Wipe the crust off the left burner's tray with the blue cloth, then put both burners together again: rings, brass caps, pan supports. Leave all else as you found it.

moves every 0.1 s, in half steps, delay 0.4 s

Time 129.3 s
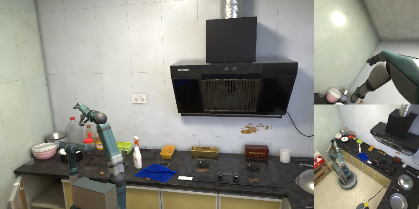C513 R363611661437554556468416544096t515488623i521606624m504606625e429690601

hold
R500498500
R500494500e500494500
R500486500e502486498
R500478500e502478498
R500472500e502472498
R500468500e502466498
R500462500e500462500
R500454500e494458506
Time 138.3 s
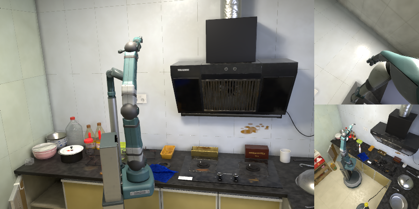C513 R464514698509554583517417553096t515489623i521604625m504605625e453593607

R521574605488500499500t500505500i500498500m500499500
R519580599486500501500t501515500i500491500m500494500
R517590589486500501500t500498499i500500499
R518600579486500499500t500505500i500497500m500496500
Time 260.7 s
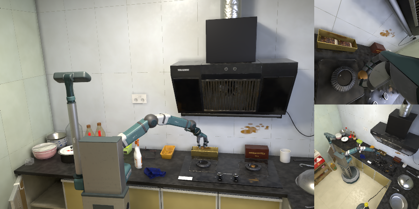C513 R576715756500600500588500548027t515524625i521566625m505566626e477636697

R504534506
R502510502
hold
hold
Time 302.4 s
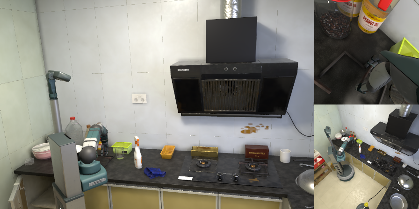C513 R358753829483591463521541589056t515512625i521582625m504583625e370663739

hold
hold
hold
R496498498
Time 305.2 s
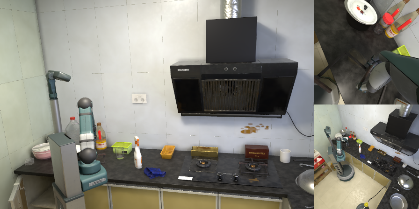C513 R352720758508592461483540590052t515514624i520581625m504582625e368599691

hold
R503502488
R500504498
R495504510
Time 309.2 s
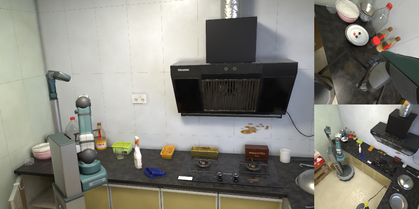C513 R344672773513591461475541588052t517517624i521583625m504584626e368596684

hold
hold
R500498500
R500500500
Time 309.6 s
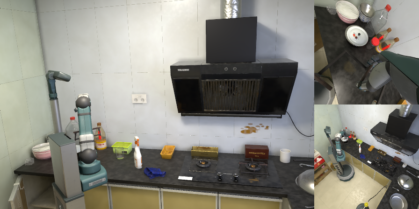C513 R343669773513591461475541588052t517517624i521583625m504584626e368596683

hold
hold
hold
B500500499
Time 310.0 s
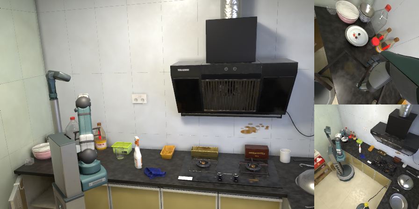C513 R343669773513591461475541588052t517517624i521583625m504584626e368596683

B500500494
B500500487
B500500480
B501500474
R502496500 B501500468
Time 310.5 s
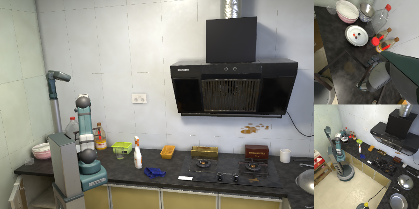C513 R344670773513591461475541588052t517517624i521583625m504584626e368596683

B501500461
R502498498 B501500455
R502498498 B501500449
B501500445
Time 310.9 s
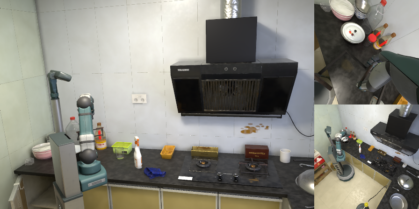C513 R352670774510591460481541589052t517517624i521583625m504584626e370596683

B501500440
B502500435
B502500430
R502496500498500500500 B502500426
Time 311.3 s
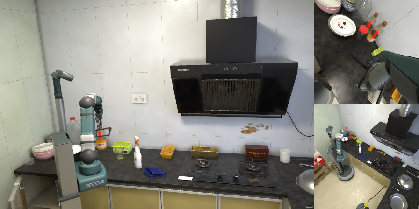C513 R370670774504591459493541591052t517517624i521583625m504584626e375596682

R502496498 B501500424
B501500421
B502500418
B502500416
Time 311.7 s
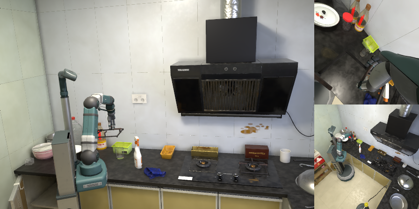C513 R396670771496591459511541591052t517517624i521583625m504584626e382596679

B502500416
Rt500523495 B502500415
B502500414
B502500413
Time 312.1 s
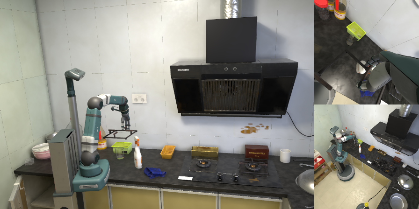C513 R425670759487591461533541585052t517517624i521583625m504584626e390596674

B502500415
B502500416
B502500418
B502500420
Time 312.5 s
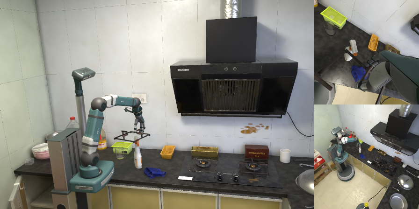C513 R453670740477591466553541574052t516517624i521583625m504584626e397596666

B501500424
B501500426
B502500430
B502500434
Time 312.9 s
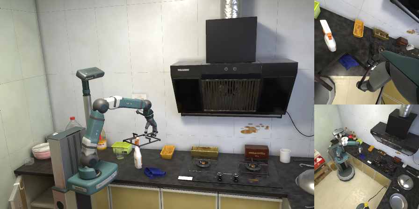C513 R474670715470591473570541559052t516517624i521583625m504584626e402596658

B502500439
B501500444
B501500449
R500498500 B501500455
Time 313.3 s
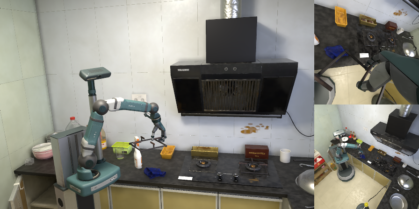C513 R487670690465591480581541542052t516517624i521583625m504584626e404596649

B501500461
B501500467
B501500473
B500500479
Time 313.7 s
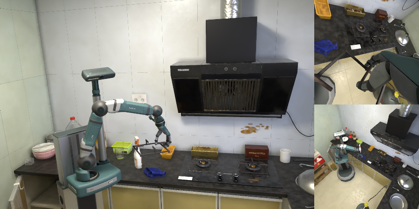C513 R492670669462591486587541529052t516517624i521583625m504584626e404596642

R500496500 B500500486
B500500494
B502500501
B506500507
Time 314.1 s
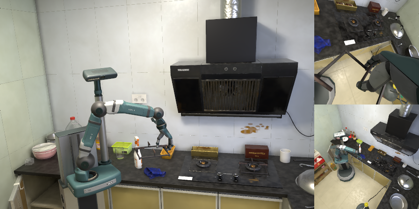C513 R494670657461591490589541520052t516517624i521583625m504584626e404596638

B512500514
R500498498 B518500522
R500498500 B524501529
B529501535
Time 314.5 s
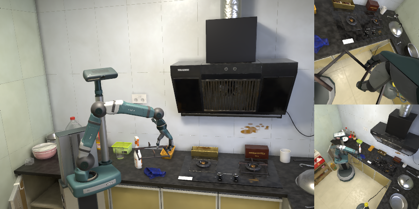C513 R495670655461591490589541519052t516517624i521583625m504584626e404596637

B534501540
R500496500 B540502546
B545502553
Rt502522495 B549502558
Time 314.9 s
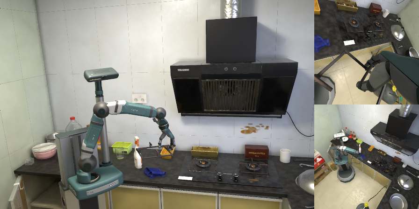C513 R498670658461591487588541526052t516517624i521583625m504584626e408596634

R500498500 B553503563
B557504569
B560504572
B563504574
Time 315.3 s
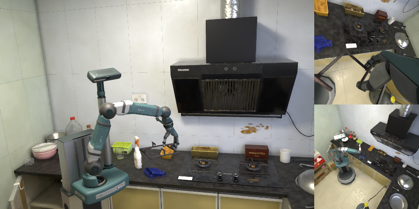C513 R506670662464591482583541538052t516517624i521583625m504584626e419596626

B566505578
B568505581
B570506583
R500498502 B571506583
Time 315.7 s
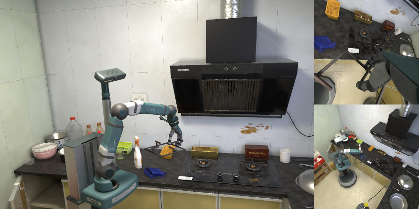C513 R514670671468591475573541554052t516517624i521583625m504584626e437596618

R498498502498498502500 B571506583
B571506583
B571506584
B571506583
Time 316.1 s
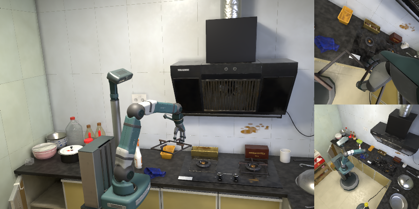C513 R522670684475591468558541571052t516517624i521583625m504584626e460596613

B569506580
B567505578
B565505575
B561505572
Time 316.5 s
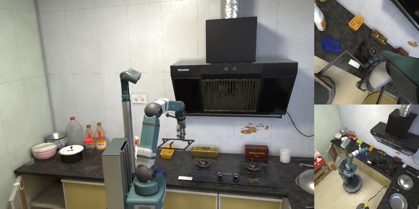C513 R527670698485591462537541583052t517517624i521583625m504584626e485596614

B558505569
B555504564
R500496500 B551504558
B546503553
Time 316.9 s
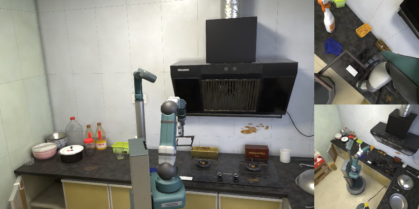C513 R529670713494591460516541590052t517517624i521583625m504584626e508596621

B542503547
B537502540
B532502534
R500498498498502500500 B526502526
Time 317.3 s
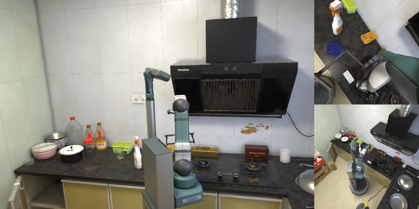C513 R526670724502591459498541591052t517517624i521583625m504584626e524596630

R498496498 B520501520
B514501512
R502496498 B509501508
hold
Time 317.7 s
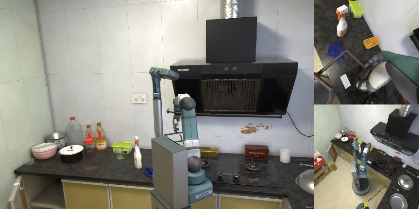C513 R524670732507591460487541590052t517517624i521583625m504584626e535596639

hold
hold
hold
hold
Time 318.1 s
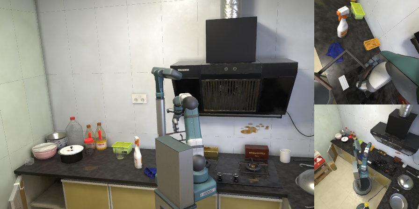C513 R524670734508591460484541590052t517517624i521583625m504584626e539596643

hold
hold
hold
hold
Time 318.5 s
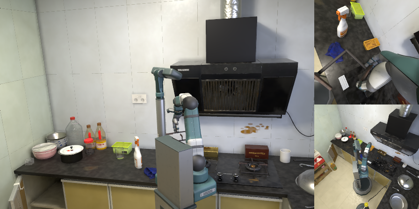C513 R524670734508591460484541590052t517517624i521583625m504584626e539596643

R517516513498504500500
R537538528498510500500
R554558543498514500500t500523495
R566568549500516500500
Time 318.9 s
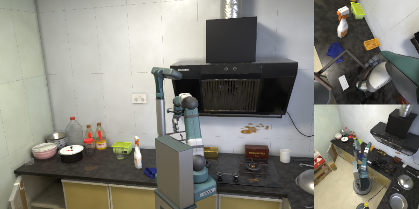C513 R524670734509591460484541590052t517517624i521583625m504584626e539596643

R571574554500516500500
R573574554500516500500
R571576554500514500500
R571576554502514500500
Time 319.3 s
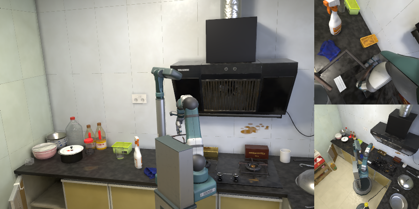C513 R532679741505591460491541591052t516517624i521583625m504584626e540598648

R573574554502514500500
R575574554500514500500
R573574554500512500500
R571576556500512500500
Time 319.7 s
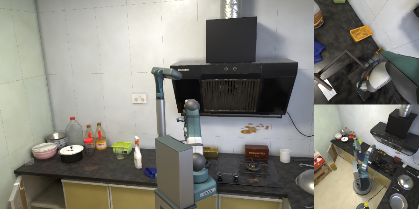C513 R546696752501592460501540592052t516517624i521583625m504584626e545606662

R571574554502512498500
R571574554502512498500
R567570552500510498500
R562566547500508500500
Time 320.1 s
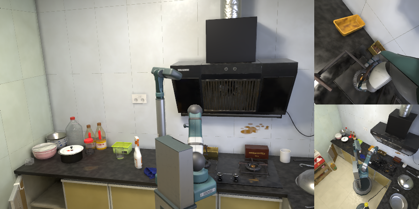C513 R561713764497592461510539592052t516517624i521583625m504584626e551617675

R552552537500508498500
R541538528
R523518515500504498500t502522495
hold
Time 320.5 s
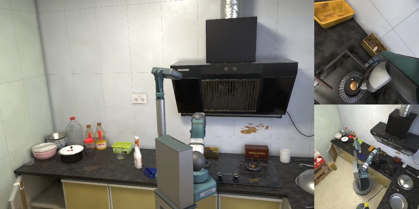C513 R575729776494592462517538591052t516517624i521583625m504584626e558635687

hold
R500494498498500500500
R500496500
hold
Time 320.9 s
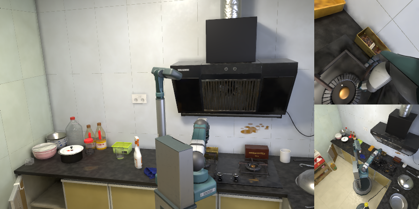C513 R582737781493593464521537591052t516517624i521583625m504584626e563648692

R500500498
R500520498
R502540496496500502500
R502548496494500502500t501523495
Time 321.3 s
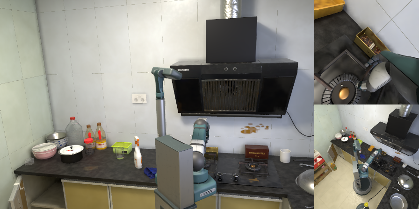C513 R582737781493593464521537591052t517517624i521583625m504584626e563648692

R502546498
R500538498
R500526498
R500512498
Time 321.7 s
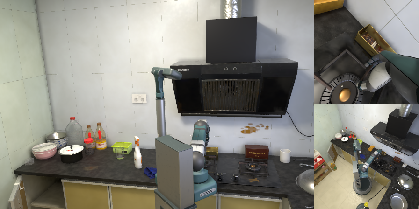C513 R583743781492593463521538590052t517517624i521583625m504584626e563651693

hold
Rt501522495
hold
R500502498500498500500t500516497i499487499m500493499
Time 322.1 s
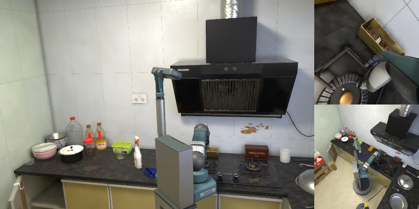C513 R583750781492592462521538590052t517517624i521583625m504584626e564657694

Rt500506500i500496500m500498500
R500500498t500499500i500501500m500501500
Rt500497500i500503500m500504500
Rt500496500i500505500m500506500
